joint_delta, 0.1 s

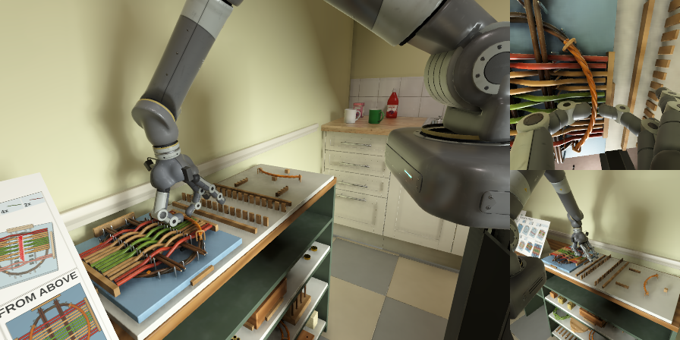R joints 1 49 -4 93 -18 48 104, 631 -73 58, -6 -12 -99, -42 -90 14, 11, tips 0 -19 158, 30 108 169, 0 16 160, -30 108 170. Torso joints 839. Base. Camera 309 518 390, 20 -93 -31, -98 -20 -4

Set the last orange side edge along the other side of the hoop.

R500500500500500500500501t500500500i500512492m500500500r500514490 B500500500
